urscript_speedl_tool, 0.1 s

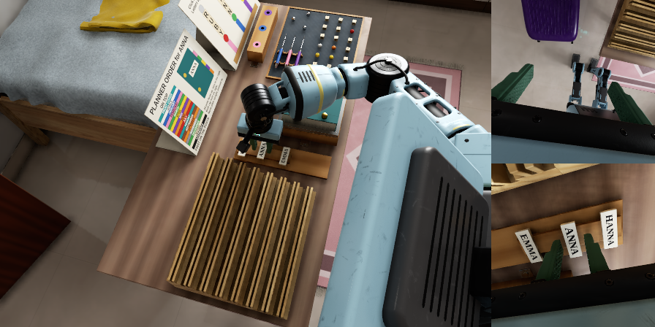R -41 999 542, 0 100 -2, -96 0 28, 32. L -34 648 -66, 0 100 0, 28 0 96, 110. Base. Camera 1036, -8 89 44, 100 9 0

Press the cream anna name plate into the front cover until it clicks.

speedl(in_tool([-0.002, -0.006, 0.008, 0.00, 0.00, 0.00]), a=5) # right
rq_move(180) # right
speedl(in_tool([0.000, 0.000, 0.000, 0.00, 0.00, 0.00]), a=5) # left
rq_move(0) # left
set_base([0.000, 0.000, 0.00])
